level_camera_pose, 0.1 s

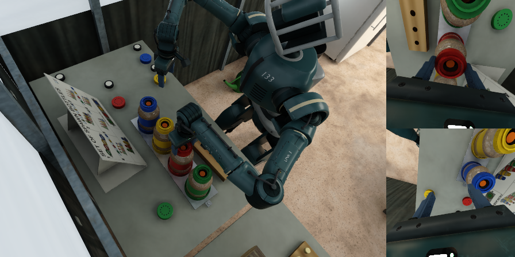R -16 754 692, 1 100 1, -39 1 -92, 76. L 63 823 422, 0 100 0, -82 0 -57, 65. Base. Camera 996, 10 85 52, 99 -12 0
R496689423501600501461501408076 L516706355500600500418500443065 B500500500

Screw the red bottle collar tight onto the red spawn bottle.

R496689423501600501461501408077 L516707355500600500400500490050
